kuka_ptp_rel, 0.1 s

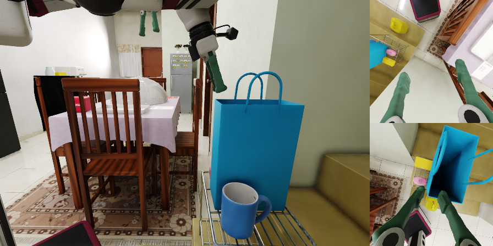R joints 18 65 86 -131 90 44, 451 -487 641, 27 -26 -93, -71 -71 0, 30. L joints 106 1 16 -157 115 -153, 527 -42 862, 0 0 -100, 0 100 0, 100. Torso joints 812. Camera 51 -762 663, 68 69 -26, 71 -70 1

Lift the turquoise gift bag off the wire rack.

R: PTP_REL {A1 0.64, A2 -1.62, A3 -1.67, A4 -1.65, A5 -0.61, A6 -1.10}
R: GRIP(24.3)
L: PTP_REL {A1 0.15, A2 -0.01, A3 -0.34, A4 0.01, A5 -0.18, A6 -0.06}
